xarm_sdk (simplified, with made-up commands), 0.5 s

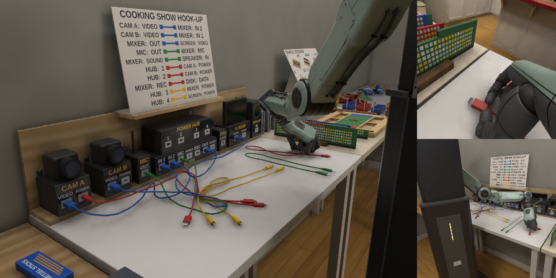R -186 -589 0, -24 -27 -93, -68 73 -3, 3, tips 23 41 128, 25 71 130, 8 54 76, -14 52 67. Base. Camera 624 500 426, -33 -90 -27, -94 35 -1
arm.set_servo_cartesian([-186.3, -589.2, -0.2, -177.9, -20.8, -137.8])
arm.set_gripper_position(21)
arm.move_thumb(22.5, 40.6, 128.2)
arm.move_index(24.8, 71.0, 130.5)
arm.move_middle(7.8, 54.1, 75.6)
arm.move_ring(-13.8, 52.1, 67.1)
base.move(0.0, 0.0, 0.0)

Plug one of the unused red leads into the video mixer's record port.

arm.set_servo_cartesian([-186.1, -589.3, -0.5, -177.9, -20.8, -137.8])
arm.set_gripper_position(33)
arm.move_thumb(22.5, 39.5, 128.2)
arm.move_index(24.7, 72.0, 130.5)
arm.move_middle(7.8, 53.3, 76.0)
arm.move_ring(-13.8, 52.2, 67.0)
